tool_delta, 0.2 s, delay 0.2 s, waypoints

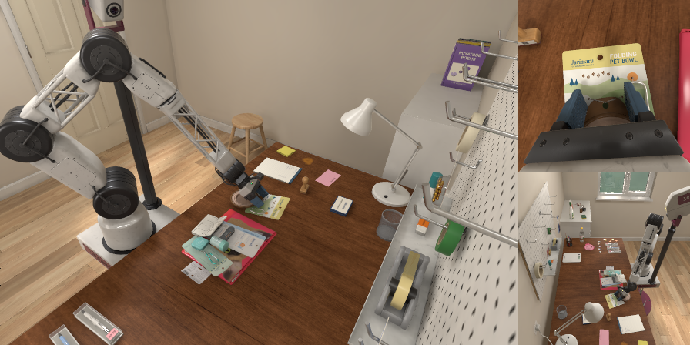R 25 871 1022, 71 67 -23, -30 0 -95, 60. Camera 901, 1 58 81, 100 -1 0

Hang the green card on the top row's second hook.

R501500500500500500494
